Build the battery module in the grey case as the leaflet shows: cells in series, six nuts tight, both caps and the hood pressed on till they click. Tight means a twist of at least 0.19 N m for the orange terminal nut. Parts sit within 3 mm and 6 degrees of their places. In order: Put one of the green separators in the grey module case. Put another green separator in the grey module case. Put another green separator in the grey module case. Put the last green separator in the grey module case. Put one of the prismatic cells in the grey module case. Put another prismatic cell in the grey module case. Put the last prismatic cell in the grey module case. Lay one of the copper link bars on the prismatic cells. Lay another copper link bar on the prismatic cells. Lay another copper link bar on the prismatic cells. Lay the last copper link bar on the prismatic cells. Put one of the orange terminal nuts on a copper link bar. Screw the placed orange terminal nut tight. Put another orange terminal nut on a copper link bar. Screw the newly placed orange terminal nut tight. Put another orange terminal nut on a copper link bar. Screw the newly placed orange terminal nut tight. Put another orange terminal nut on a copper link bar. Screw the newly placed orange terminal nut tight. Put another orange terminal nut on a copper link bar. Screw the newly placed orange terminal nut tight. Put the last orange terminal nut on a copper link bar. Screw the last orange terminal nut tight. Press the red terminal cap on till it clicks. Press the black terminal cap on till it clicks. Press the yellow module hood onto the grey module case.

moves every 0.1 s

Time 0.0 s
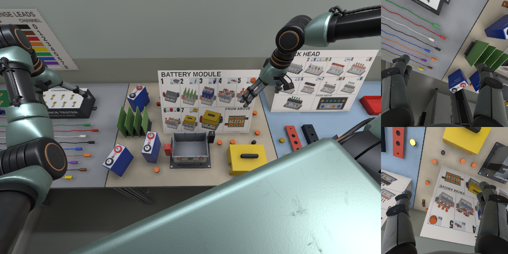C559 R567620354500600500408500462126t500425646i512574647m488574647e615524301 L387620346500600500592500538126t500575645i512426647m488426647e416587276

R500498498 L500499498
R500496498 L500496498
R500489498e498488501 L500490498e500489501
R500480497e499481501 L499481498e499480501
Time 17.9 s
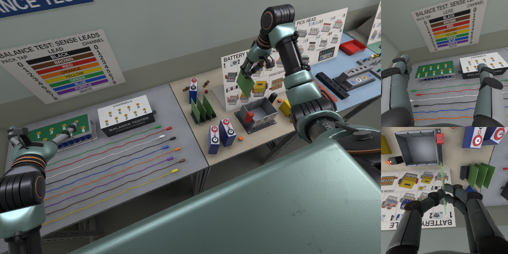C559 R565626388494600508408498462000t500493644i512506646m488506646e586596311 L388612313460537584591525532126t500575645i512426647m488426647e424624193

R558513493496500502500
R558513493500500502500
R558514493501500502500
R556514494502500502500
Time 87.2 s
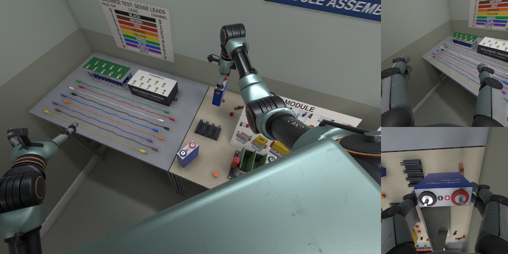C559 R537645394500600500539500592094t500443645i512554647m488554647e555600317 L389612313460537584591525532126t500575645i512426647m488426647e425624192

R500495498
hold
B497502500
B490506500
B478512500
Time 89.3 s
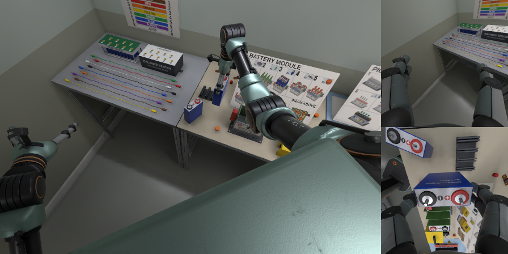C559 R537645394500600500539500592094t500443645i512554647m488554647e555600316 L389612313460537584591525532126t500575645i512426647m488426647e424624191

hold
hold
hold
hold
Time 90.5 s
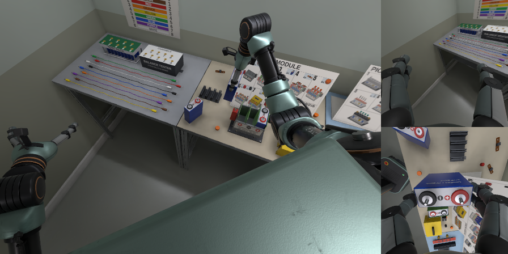C559 R551629385499599515539487591094t500443645i512554647m488554647e573604310 L389612313460537584591525532126t500575645i512426647m488426647e424624192

R545497471497500499500
R545503472491500499500
R544506473489500500500
R539509474491500500500
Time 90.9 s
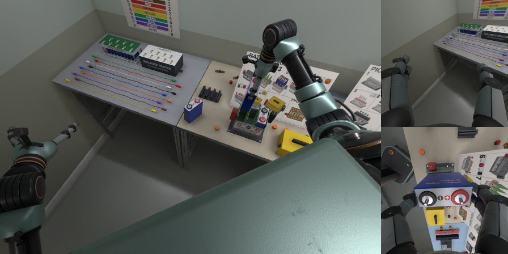C559 R570632374500600503538498592094t500443645i512554647m488554647e595598302 L388612313460537584591525532126t500575645i512426647m488426647e424624193

R532510478495500500500
R521511484
R512510490
R504505494
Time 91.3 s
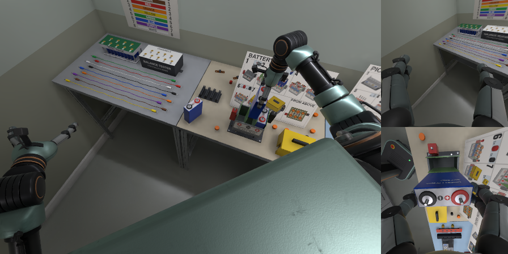C559 R577638369500600500538500592094t500443645i512554647m488554647e606593296 L388612313460537584591525532126t500575645i512426647m488426647e424624193

hold
hold
hold
hold
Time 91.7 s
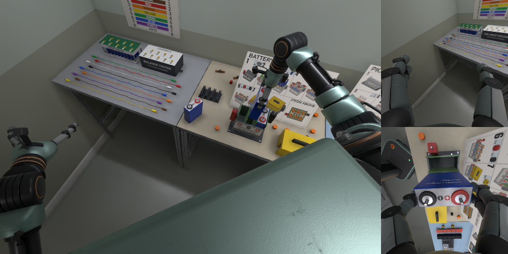C559 R578639369500600500538500592094t500443645i512554647m488554647e607592295 L388612313460537584591525532126t500575645i512426647m488426647e424624193

hold
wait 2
R499495498
hold
hold
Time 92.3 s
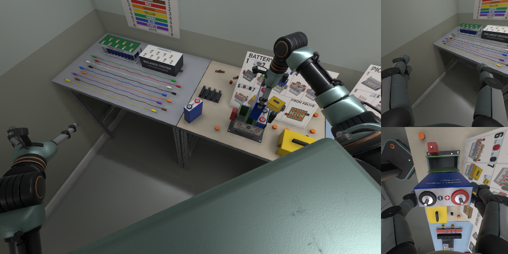C559 R578639369500600500538500592094t500443645i512554647m488554647e607592295 L388612313460537584591525532126t500575645i512426647m488426647e424624193

hold
R499496497
R498497496
R498498496
R498498497
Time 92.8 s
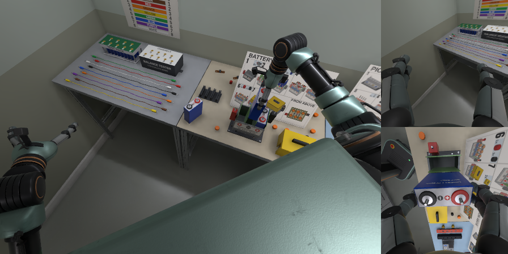C559 R577639369500600500538500592094t500443645i512554647m488554647e607592295 L388612313460537584591525532126t500575645i512426647m488426647e424624193

R499499498
R499500498
R499501498
R499500497
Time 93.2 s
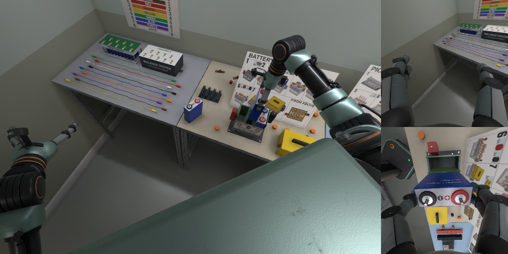C559 R577641369500600500538500592094t500443645i512554647m488554647e606593295 L388612313460537584591525532126t500575645i512426647m488426647e424624193

hold
R499496498
hold
hold
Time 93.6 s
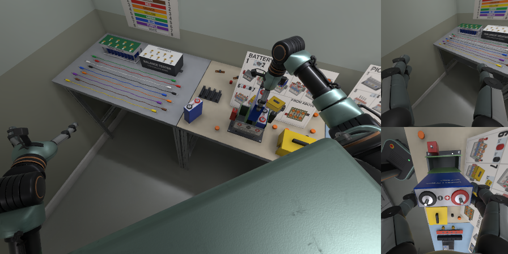C559 R577642369500600500538500592094t500443645i512554647m488554647e606594295 L388612313460537584591525532126t500575645i512426647m488426647e424624193

R499501498
R499508497
R499515497
R500519498
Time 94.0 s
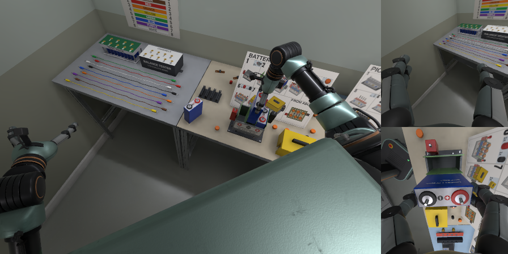C559 R577647368500600500538500592094t500443645i512554647m488554647e605596294 L388612313460537584591525532126t500575645i512426647m488426647e424624193

R499524498
R499527498
R499529498
R499528498
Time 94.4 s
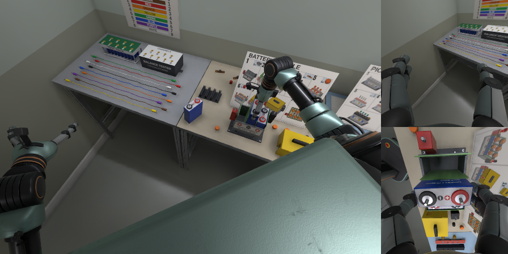C559 R577661369500600500538500592094t500443645i512554647m488554647e600602292 L388612313460537584591525532126t500575645i512426647m488426647e424624193

R499521498
R499514498
R499507497
R499502498
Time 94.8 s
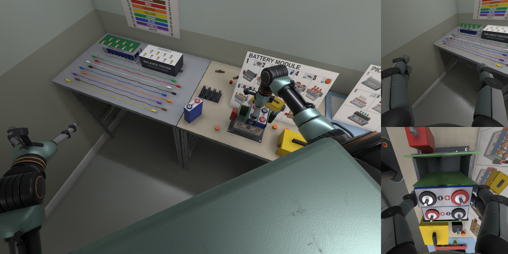C559 R577668368500600500538500592094t500443645i512554647m488554646e596606291 L388612313460537584591525532126t500575645i512426647m488426647e424624193

R499500498
R499499498
hold
hold
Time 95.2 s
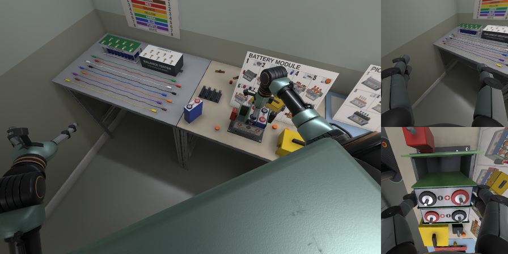C559 R577669368500600500538500592094t500443645i512554647m488554647e596606291 L388612313460537584591525532126t500575645i512426647m488426647e424624193

hold
R499498498t500520500i500483500m500483500
Rt500499500i500500501m500500501
R499497497t500499500i500502500m500502500
Rt500498500i500502500m500502500
Rt500497500i500503500m500503500
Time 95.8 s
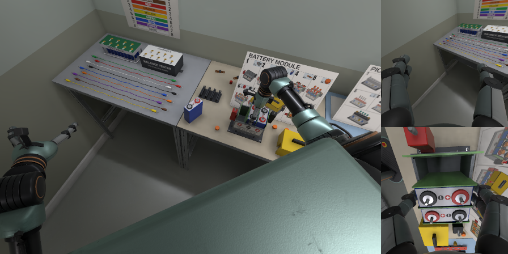C559 R577669369500600500538500592099t500441645i512557647m488557647e596606291 L388612313460537584591525532126t500575645i512426647m488426647e424624193

Rt500492500i500507500m500507500
Ri500509500m500509500
Rt500496500i500505500m500505500
hold
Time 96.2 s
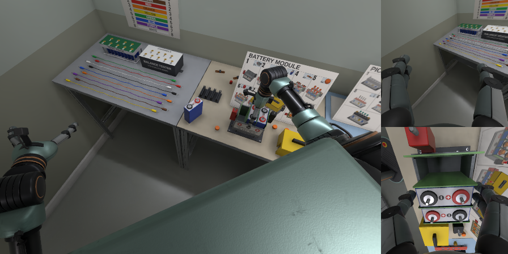C559 R577669369500600500538500592114t500434645i512565647m488565647e596606291 L388612313460537584591525532126t500575645i512426647m488426647e424624193

Rt500501500
hold
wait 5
R500495499
R500489499
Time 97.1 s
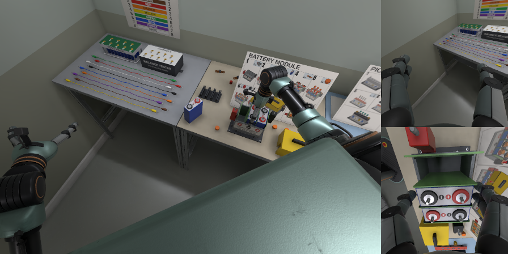C559 R577668369500600500538500592113t500435645i512564647m488564647e596606291 L388612313460537584591525532126t500575645i512426647m488426647e424624193

R500480499
R500473499
R499467499t500498500i500502500m500502500
R497464499500501500500
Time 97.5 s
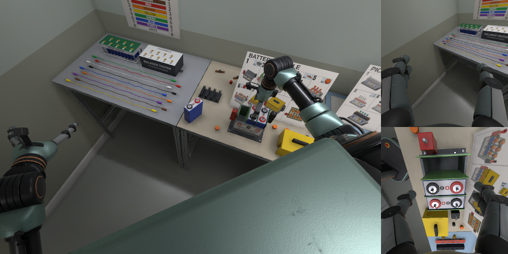C559 R577657369500600500538500592115t500434645i512566647m488565647e600602292 L388612313460537584591525532126t500575645i512426647m488426647e424624193

R486469501500503500500i500501500
R469481505500505500500
R454494509500508500500
R444502511500509500500
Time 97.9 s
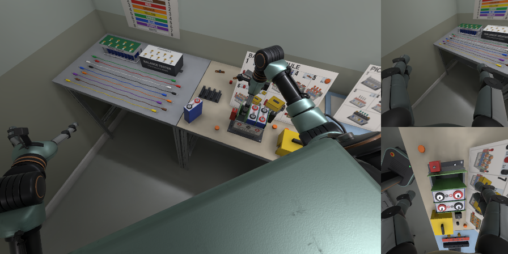C559 R563651372500600500547500589117t500432645i512566647m488566647e592605297 L388612314460537584591525532126t500575645i512426647m488426647e424624194

R440505512500509500500
R441506511500509500500
R442506510500510500500
R440506510500510500500
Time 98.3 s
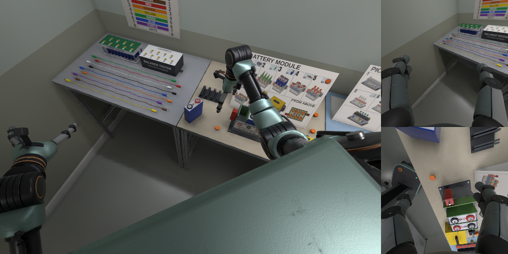C559 R539654377500600499558501581117t500432645i512566647m488566647e566613303 L389612313460537584591525532126t500575645i512426647m488426647e425624193

R443506511501509499500
R442506512501509500500
R446505511500509500500
R451505509501508500500
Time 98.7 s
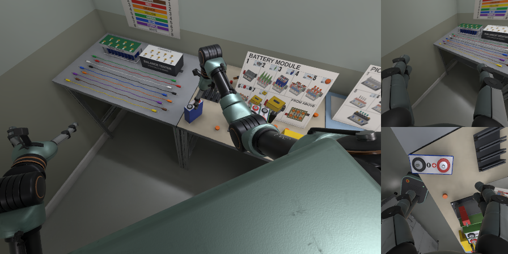C559 R515657382500600499569500573117t500432645i512566647m488566647e544610307 L389612313460537584591525532126t500575645i512426647m488426647e425624193

R460504507501507500500
R471503505501505500500
R482501503
R493500500500501501500
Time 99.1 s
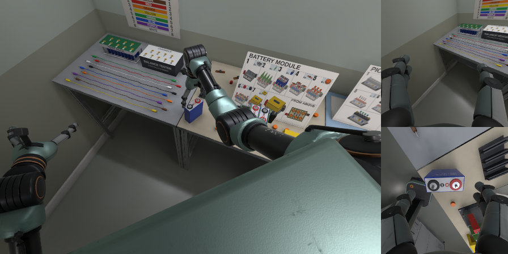C559 R504658385501600500573500569117t500432645i512566647m488566647e534605310 L389612313460537584591525532126t500575645i512426647m488426647e425624193

hold
hold
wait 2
R501499499
R502500500
